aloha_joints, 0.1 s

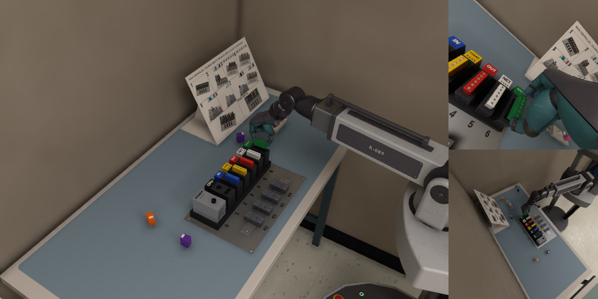R joints 28 90 47 6 -58 -11, 610 -265 132, -7 2 -100, 94 -32 -8, 24, tips 14 15 122, 15 75 123, 7 33 71, -8 28 65, -16 31 56. Torso joints 698. Base. Camera 448 968 1142, 18 -74 -65, -97 -24 1
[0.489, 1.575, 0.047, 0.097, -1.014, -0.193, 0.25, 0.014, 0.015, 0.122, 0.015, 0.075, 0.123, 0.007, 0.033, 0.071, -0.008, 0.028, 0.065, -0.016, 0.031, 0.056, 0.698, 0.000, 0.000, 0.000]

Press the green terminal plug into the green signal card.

[0.491, 1.571, 0.048, 0.101, -1.012, -0.194, 0.09, 0.016, 0.030, 0.120, 0.016, 0.060, 0.121, 0.007, 0.032, 0.072, -0.008, 0.028, 0.064, -0.016, 0.031, 0.057, 0.698, 0.000, 0.000, 0.000]
